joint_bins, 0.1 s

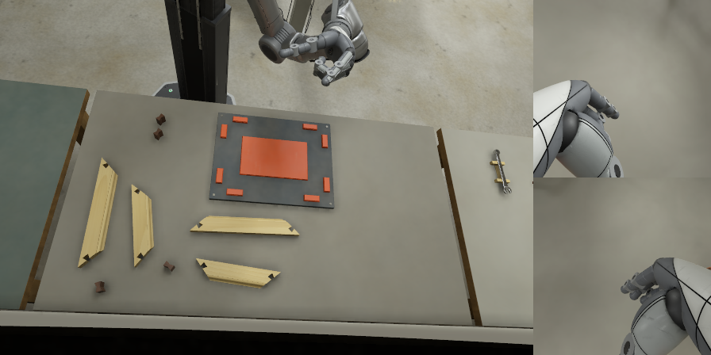R joints 38 23 -35 131 -11 -59 140, 608 -10 558, 44 88 17, 89 -45 2, 104, tips 9 -10 133, 25 112 135, 7 113 135, -11 113 131. L joints -13 19 76 123 -87 55 -142, 322 574 486, 90 -43 6, -40 -88 -27, 73, tips 9 10 133, 17 -112 134, 6 -47 82, -11 -42 76. Torso joints 885. Base. Camera 772 671 955, -40 -9 -91, -49 86 14

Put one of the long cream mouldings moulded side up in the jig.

128 128 128 128 128 128 128 255 128 128 128 128 128 128 128 128 128 128 128 128 128 128 128 128 128 128 128 180 128 128 128 128 128 128 128 128 128 128 127 127 128 128 128 128
